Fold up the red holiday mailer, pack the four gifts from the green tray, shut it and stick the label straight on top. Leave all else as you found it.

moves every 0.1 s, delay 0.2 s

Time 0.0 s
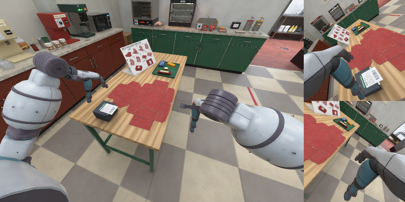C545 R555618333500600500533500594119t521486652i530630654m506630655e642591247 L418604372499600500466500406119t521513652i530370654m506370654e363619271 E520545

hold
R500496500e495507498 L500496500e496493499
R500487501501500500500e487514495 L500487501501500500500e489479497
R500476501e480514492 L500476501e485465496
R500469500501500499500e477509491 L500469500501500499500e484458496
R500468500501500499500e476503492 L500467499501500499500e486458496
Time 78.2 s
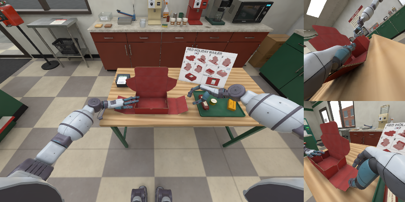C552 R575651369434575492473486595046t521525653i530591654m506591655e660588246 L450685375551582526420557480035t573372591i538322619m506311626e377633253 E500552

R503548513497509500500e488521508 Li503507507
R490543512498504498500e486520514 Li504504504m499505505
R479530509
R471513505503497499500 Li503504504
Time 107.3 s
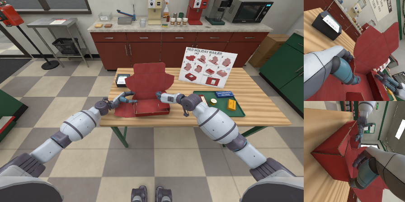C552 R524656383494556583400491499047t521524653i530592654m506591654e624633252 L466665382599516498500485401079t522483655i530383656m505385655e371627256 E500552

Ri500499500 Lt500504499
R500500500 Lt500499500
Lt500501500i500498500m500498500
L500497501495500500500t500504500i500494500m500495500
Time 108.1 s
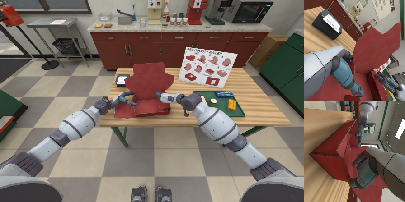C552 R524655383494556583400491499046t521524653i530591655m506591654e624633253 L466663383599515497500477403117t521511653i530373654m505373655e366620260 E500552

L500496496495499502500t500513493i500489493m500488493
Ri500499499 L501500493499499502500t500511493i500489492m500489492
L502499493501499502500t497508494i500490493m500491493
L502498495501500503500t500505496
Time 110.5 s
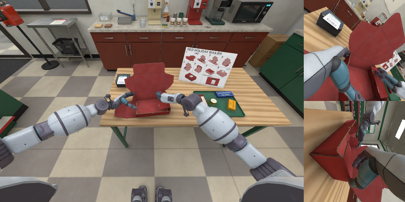C553 R524655382494556583400491499046t521524653i530591655m506591654e624633252 L470663375596528501508473404119t521532641i530352641m505352642e355604264 E500552

L501503499504500499500
L501503501504499499500
L500503502503499499500
L500503503503500499500
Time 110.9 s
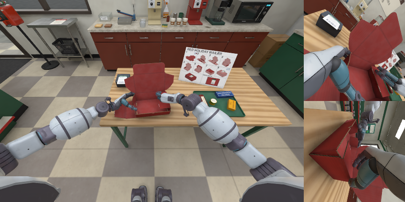C552 R524655383494556583400491499046t521524653i530591654m506591654e624633252 L470663374596527503509479403119t522532641i530352641m505352642e357610259 E500552

L500504503504500499500
L500505502504500499500t498500500
L500504502504499499500t496500500
L500505502505499498500t494500500
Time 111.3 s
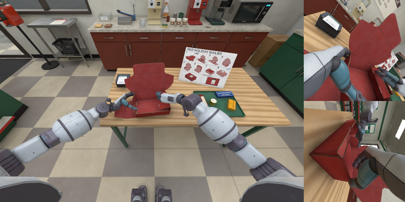C552 R524655383494556583400491499047t521524653i530591654m506591654e624633253 L470664376596526504509482402119t526533641i530352641m505352642e360616256 E500552

L500505502505499499500t492499500
Ri501499501 L501506501505500499500t490499500
Lt488498500
Lt487498500
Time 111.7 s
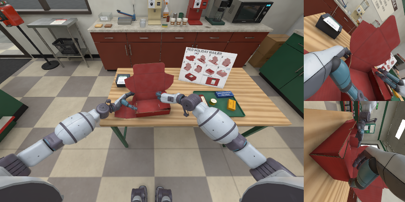C552 R524655383494556583400491499047t521524653i530591654m506591654e623633253 L469665377597525505509485402119t528533641i530352641m505352642e363620254 E500552

Lt485498500
L502504499t484498499
Lt483498499
Lt483498499
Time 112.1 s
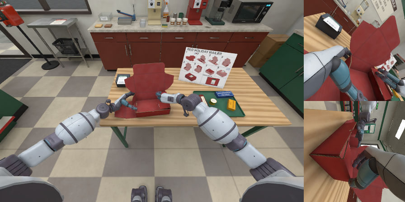C552 R524656383494556583400491499046t521524653i530591655m506591654e624633253 L469665377597524505509484402119t527533641i530352641m505352642e363621254 E500552

Ri500500499 Lt482500498
hold
Lt483499498
Lt483499498
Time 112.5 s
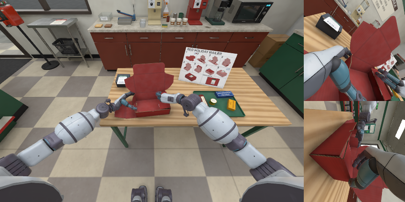C552 R524656383494556583400491499046t521524653i530591654m506591654e623633253 L469664377597524505509483402119t524532641i530352641m505352642e363620254 E500552

Lt483498498
L504506498
Lt483498498
hold
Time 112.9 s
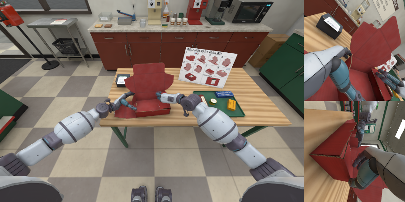C552 R524656383494556583400491499046t521524653i530591654m506591654e623633253 L469664377597525505509483402119t522532641i530352641m505352642e362619255 E500552

hold
L504506499507500499500
Ri500500501 L503506500
L503507501508500498500
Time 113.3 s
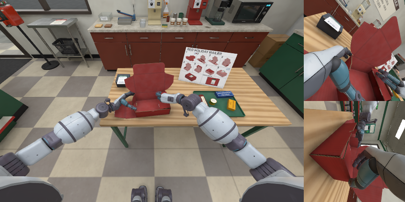C552 R524656383494556583400491499046t521524653i530591654m506591654e623633253 L468664377597524505509483402119t521532641i530352641m505352642e362619255 E500552

L503507501
L504508500508500498500
L503507501t485499498
L504508501508500498500
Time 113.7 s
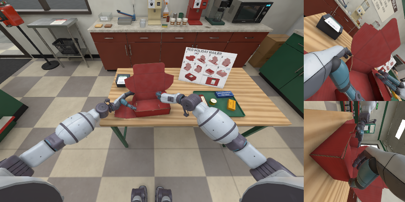C552 R524655383494556583400491499046t521524653i530591655m506591654e623633253 L468664378597523505509484402119t521533641i530352641m505352642e365622253 E500552

L503508502t485498499
Lt485497499e523526486
Ri500500499 L503507501507501499500
Lt483496499
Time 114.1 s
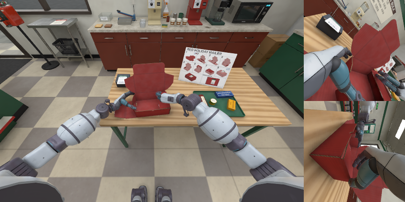C552 R524655383494556583400491499046t521524653i530591655m506591654e623633253 L468665379598521506509485402119t523533640i530352641m505352642e367625252 E500552

Lt482497499
hold
Lt482496499i501507505
Lt482496500i501514507
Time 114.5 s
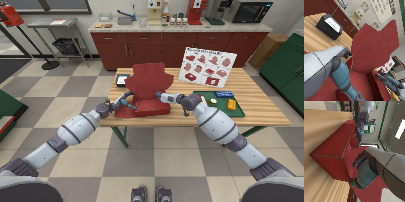C552 R524655383494556583400491499047t521524653i529592654m506591654e623633253 L468665379598520506509485402119t523533641i530352641m505352642e367626252 E500552

Li501515507
Ri501499500 Li500517506
Li499515505
Li499514504
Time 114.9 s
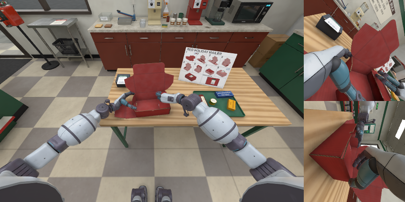C552 R524655383494556583400491499047t521524653i529592654m506591654e623633253 L468665379598520506509486401119t524533641i531368649m505352642e368626251 E500552

Li499514503
Li499516503
Li499516502
Ri500500501 Li500516502
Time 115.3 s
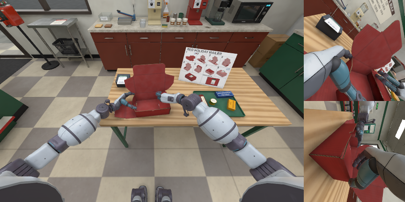C552 R524655383494556583400491499046t521524653i530591654m506591654e623633253 L468665379598520506509486401119t524532641i530382653m505352642e368626251 E500552

Li500515501
Li500513501
Li500508501
hold
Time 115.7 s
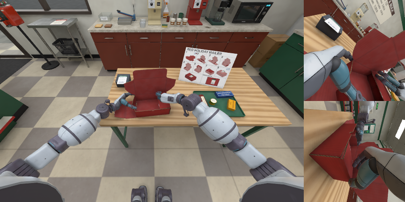C552 R524655383494556583400491499046t521524653i530591655m506591654e623633253 L468665379598520507510486401119t524532641i530392655m505352642e368626251 E500552

hold
R500503502500499499500
R500505502499498497500
R500506501499497496500i500500499
R500507501498497496500
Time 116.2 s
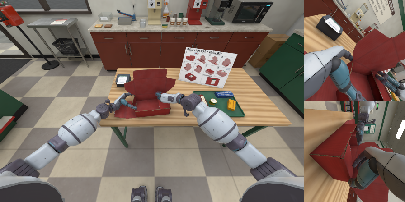C552 R524656383494556583400493497046t521524653i530591655m506591654e624632254 L468665379598520507510486401119t524532641i530393656m505352642e368626251 E500552

R500508501498497496500
R500508501498498496500
R500507501499498496500
R500507501499498497500t500501500
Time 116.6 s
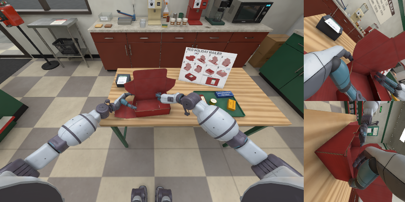C552 R524658383494558581400498494047t521524653i529592654m506591654e625630256 L468665379598520507510486401119t524532641i530393656m505352642e368626251 E500552

R500507501499498498500
R499508501499499498500
R500508501i501499500
R500508501500499499500
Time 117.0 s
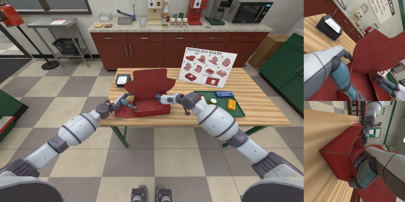C552 R524661383494558581400501492047t521524653i529592654m506591654e626629258 L468665379598520507510486401119t524532641i530393656m505352642e368626251 E500552

R500508501
R500508501
R500508501t500502500
R500508501i501500501
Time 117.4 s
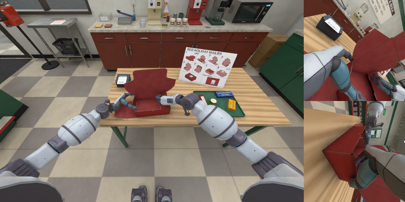C552 R524663383494558581400502491047t521524653i530591654m506591654e626629258 L468665379598520507510486401119t524532641i530393656m505352642e368626251 E500552

R499508501
R499508501
R500508501t501501500i500499500
R500508501
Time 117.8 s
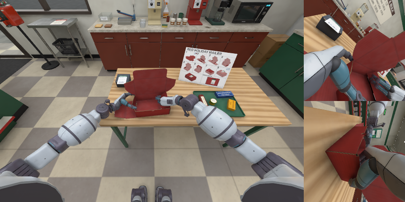C552 R524666383494558581400502491047t521524653i531592655m506591654e625630258 L468665379598520507510486401119t524532641i530393656m505352642e368626251 E500552

R500508501
R500508502i500499500
R500509502
R499509501
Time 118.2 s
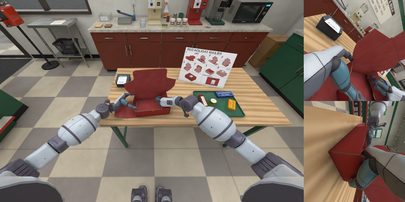C552 R524668383494559581400502490047t521524653i530592655m506591654e625630258 L468665379598520507510486401119t524532641i530393656m505352642e368626251 E500552

hold
Ri500498499
hold
R498505502
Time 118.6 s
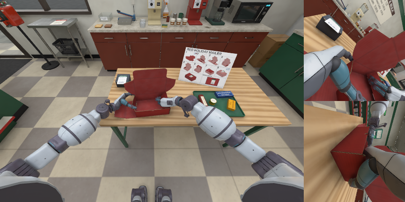C552 R524669383493560580401502489046t521525653i530592655m506591654e626629259 L468665379598520507510486401119t524532641i530393656m505352642e368626251 E500552

Ri500499500
Ri499500500m500497500
R499504502m500496500
R500504502m500496500
R500504502i501500500m500496500
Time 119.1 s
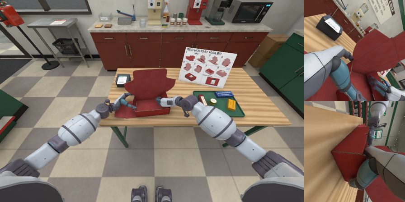C552 R524669383492560580401502489045t521525653i529592654m506589654e626629259 L468665379598520507510486401119t524532641i530393656m505352642e368626251 E500552

R501503502m500496500
R501503502m500496500
R502503502m500496500
R502502502m500496500
